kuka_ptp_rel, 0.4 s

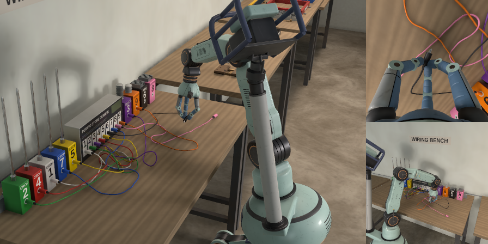R joints 34 4 103 17 69 -35, 369 -183 78, 1 18 -98, 99 -11 -1, 5, tips 0 -16 145, 5 7 144, -6 6 142. Torso joints 80. Base. Camera -303 1617 1005, 32 -84 -45, -93 -37 3

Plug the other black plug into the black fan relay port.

PTP_REL {A1 3.17, A2 6.29, A3 -7.96, A4 7.12, A5 -10.12, A6 35.79}
GRIP(27.9)
SET_thumb({thumb_x 0.0, thumb_y 7.1, thumb_z -6.7})
SET_index({index_x -7.0, index_y -4.7, index_z -10.4})
SET_middle({middle_x 6.9, middle_y -4.1, middle_z -9.5})
